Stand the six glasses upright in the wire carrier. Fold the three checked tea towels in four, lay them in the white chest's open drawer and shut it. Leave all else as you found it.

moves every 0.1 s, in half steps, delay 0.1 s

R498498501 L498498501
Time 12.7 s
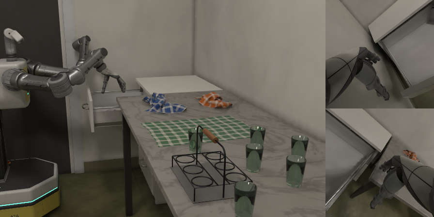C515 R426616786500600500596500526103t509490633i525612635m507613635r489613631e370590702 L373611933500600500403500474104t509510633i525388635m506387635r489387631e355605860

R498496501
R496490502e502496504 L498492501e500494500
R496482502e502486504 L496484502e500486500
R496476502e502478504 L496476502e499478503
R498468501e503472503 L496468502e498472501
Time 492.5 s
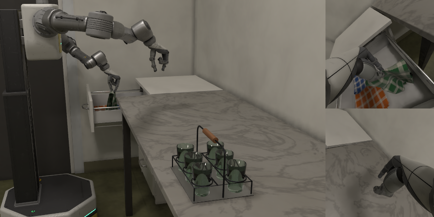C515 R497571717500600500585500553017t515527634i516574636m507547580r489543571e437512623 L420627839486599497404486476000t518454634i521439636m507452568r489453560e334555889

L529522507500500504500t501484494
L530524509t501484494
L529522507t501484494
L525520507500500500500t501484494
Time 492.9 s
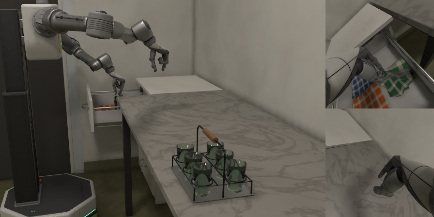C515 R497571717500600500585500553017t515527634i516574636m507547580r489543571e437512623 L427633840483599496404483476000t518454634i521439636m507452568r489453560e340558887

L519518505t501484494
L515514504498500501500t501484494
L510508502t501484494
L504502500500500500500t501484494
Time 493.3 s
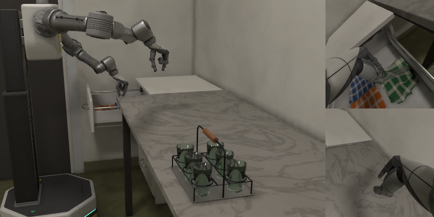C515 R497571717500600500585500553017t515527634i516574636m507547580r489543571e437512623 L431636841483598496405482476000t518454634i521439636m507452568r489453560e343560885

Lt501484494
Lt501484494
Lt501484494
Lt501484494
Lt501484494
L500498500t501484494
L507504501500498500500t501484494
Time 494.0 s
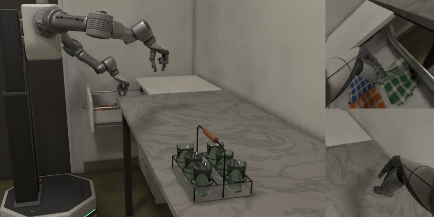C515 R497571717500600500585500553017t515527634i516574636m507547580r489543571e437512622 L432637842482598496405482476000t518454634i521439636m507452568r489453560e344561885

L515512504t501484494
L523520507500496500500t501484494
L528524510t501484494
L533526510499496498500t501484494
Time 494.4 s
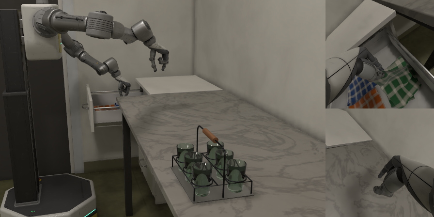C515 R497571717500600500585500553017t515527634i516574636m507547580r489543571e437512623 L435640843482598495405482474000t518454634i521439636m507452568r489453560e346562884

L533526510501496497500t501484494
L530526509501496497500t501484494
L526528510501496497500t501484494e524516485
L526530509502498495500t501484494e521516484
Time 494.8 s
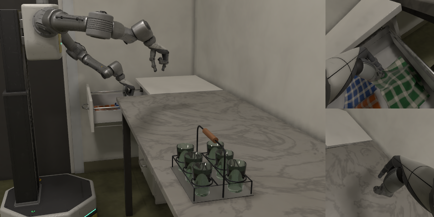C515 R497571717500600500585500553017t515527634i516574636m507547580r489543571e437512623 L442645844483598495406482472000t518454634i521439636m507452568r489453560e351566880

L526532509502498495500t501484494i499520492
L527532506t501484494
L526532509502498495500t502483493
L526532509503498492500t502483493
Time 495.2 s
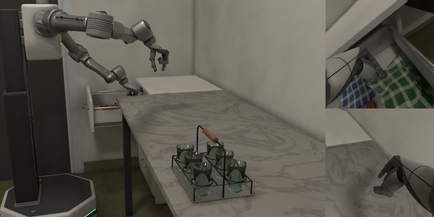C515 R497571717500600500585500553017t515527634i516574636m507547580r489543571e437512622 L448653847485599495406484470000t518455634i517439636m507452568r489453560e355570877

L523532507t502483493
L521532508502498495500t502483493
L520534506501498493500t502482493
L518532507501500493500t502482493
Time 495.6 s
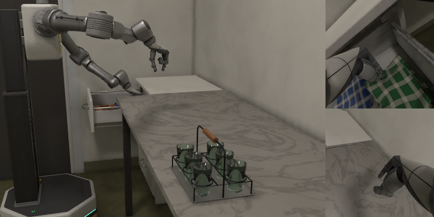C515 R497571717500600500585500553017t515527634i516574636m507547580r489543571e437512622 L454660848489599496406488469000t518455634i517440636m507452568r489453560e358575872

L518528505502500495500t502482493
L512522503502500495500t502482493
L508516503t502482493
L503508501t502482493
